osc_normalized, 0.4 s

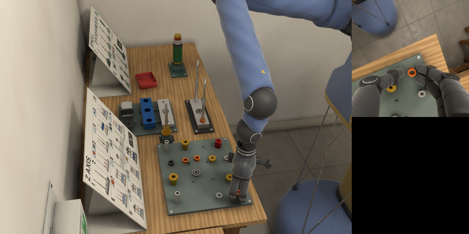R 629 211 22, -1 0 -100, 46 89 0, 28, tips 0 -26 177, 15 24 178, -15 24 178. Base. Camera 961 933 976, -12 -76 -64, -99 16 0

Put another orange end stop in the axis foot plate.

[0.002, 0.000, -0.001, 0.000, 0.000, 0.000, 0.77, 0.000, 0.042, 0.001, 0.000, -0.025, 0.000, 0.000, -0.027, 0.001, 0.000, 0.000, 0.000]
